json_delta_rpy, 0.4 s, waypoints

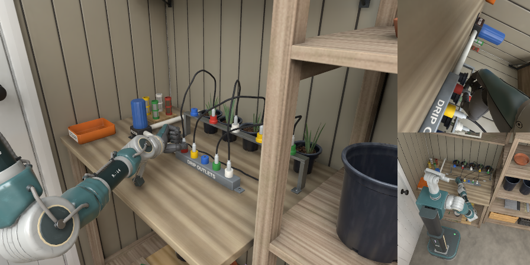R 611 -63 57, 93 -24 -28, 26 97 4, 0, tips 14 43 104, 18 62 108, 7 46 62, -10 43 56, -22 42 51. Base. Camera 112 -748 480, 57 71 -41, 78 -63 -2

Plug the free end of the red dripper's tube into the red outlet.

{"arm": {"position": {"x": -2.5, "y": -5.3, "z": -12.4}, "rotation": {"roll": -0.9, "pitch": 0.9, "yaw": -0.3}, "thumb": {"thumb_x": 8.6, "thumb_y": 23.2, "thumb_z": -21.3}, "index": {"index_x": 8.3, "index_y": -35.2, "index_z": -27.2}, "middle": {"middle_x": 0.0, "middle_y": 0.0, "middle_z": -0.1}, "ring": {"ring_x": -0.2, "ring_y": 0.2, "ring_z": -0.1}, "little": {"little_x": 0.5, "little_y": 0.0, "little_z": 0.4}}, "base": {"forward": 0.0, "left": -0.1, "turn_left": 0.0}}
